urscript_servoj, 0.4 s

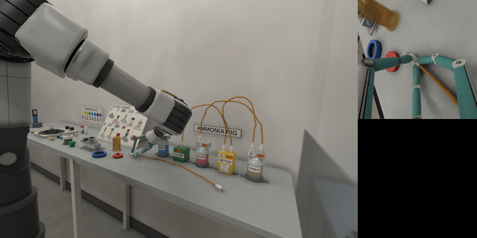R joints 58 21 -76 81 101 -61 115, 529 132 12, -24 68 -70, 23 -65 -72, 11, tips 0 -18 200, 8 2 197, -8 2 197. Torso joints 449. Base. Camera -36 -650 358, 77 62 -14, 63 -77 3
servoj([1.0120, 0.3749, -1.3280, 1.4186, 1.7563, -1.0702, 2.0143])
rq_move(239)
set_thumb([0.000, -0.018, 0.200])
set_index([0.008, 0.002, 0.197])
set_middle([-0.008, 0.002, 0.197])
set_torso([0.449])
set_base([0.000, 0.000, 0.0000])

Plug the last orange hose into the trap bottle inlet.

servoj([1.0414, 0.3975, -1.3315, 1.4712, 1.7562, -1.0719, 2.0563])
rq_move(255)
set_thumb([0.000, -0.016, 0.199])
set_index([-0.002, 0.001, 0.193])
set_middle([0.002, 0.000, 0.193])
